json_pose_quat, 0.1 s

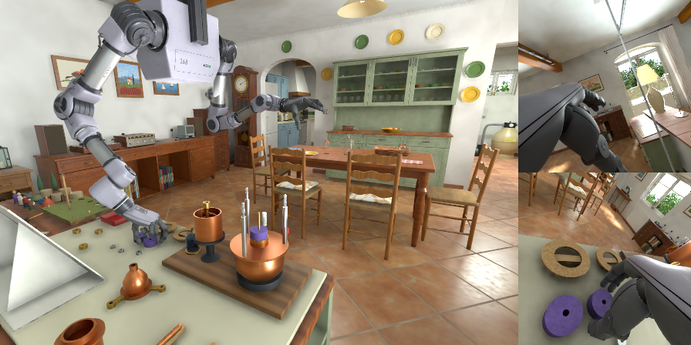R 94 -295 31, 0 1 -100, 71 71 1, 58, tips 15 10 124, 24 83 126, 5 83 125, -11 40 66, -27 38 59. L 457 249 426, 66 -26 -71, -75 -13 -65, 96, tips 15 12 123, 26 -105 124, 5 -106 125, -16 -106 122, -40 -102 103. Base. Camera 836 -771 467, -51 83 -25, 85 52 -1
{"right": {"position": [0.094, -0.295, 0.031], "rotation": [0.002, -0.382, -0.924, -0.004], "gripper": 0.058, "thumb": [0.015, 0.010, 0.124], "index": [0.024, 0.083, 0.126], "middle": [0.005, 0.083, 0.125], "ring": [-0.011, 0.040, 0.066], "little": [-0.027, 0.038, 0.059]}, "left": {"position": [0.457, 0.249, 0.426], "rotation": [0.146, -0.663, 0.643, -0.354], "gripper": 0.096, "thumb": [0.015, 0.012, 0.123], "index": [0.026, -0.105, 0.124], "middle": [0.005, -0.106, 0.125], "ring": [-0.016, -0.106, 0.122], "little": [-0.040, -0.102, 0.103]}, "base": [0.000, 0.000, 0.000]}

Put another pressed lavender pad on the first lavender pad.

{"right": {"position": [0.093, -0.295, 0.032], "gripper": 0.050, "thumb": [0.015, 0.015, 0.124], "index": [0.024, 0.078, 0.126], "middle": [0.005, 0.078, 0.125], "ring": [-0.012, 0.040, 0.066]}}
